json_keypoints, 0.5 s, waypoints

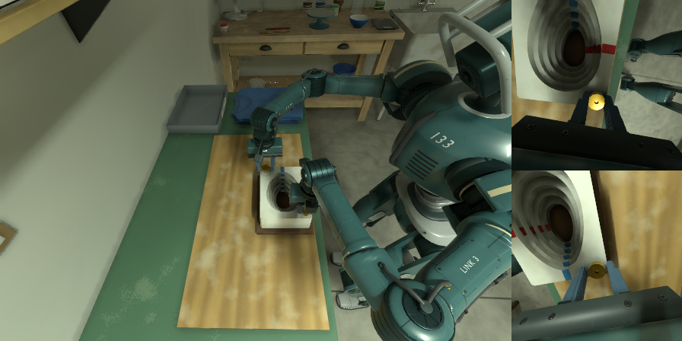R 517 -87 115, -2 0 -100, 100 2 -2, 37. L 395 85 115, -1 -12 -99, -100 8 0, 26. Base. Camera 516 463 749, 4 -64 -76, -100 -2 -4
{"right": {"points": [519.6, -87.8, 234.9, 488.9, -88.0, 115.4, 545.7, -86.9, 114.3]}, "left": {"points": [396.1, 99.8, 233.8, 371.9, 86.9, 114.7, 417.9, 83.2, 114.7]}, "base": [0.0, 0.0, 0.000]}

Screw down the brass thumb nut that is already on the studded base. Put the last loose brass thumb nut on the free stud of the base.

{"right": {"points": [518.3, -86.2, 234.9, 505.1, -113.3, 115.4, 528.4, -61.6, 114.5]}, "left": {"points": [408.0, 93.8, 232.8, 384.9, 103.7, 113.8, 406.3, 69.8, 113.6]}, "base": [-0.1, 0.1, 0.000]}
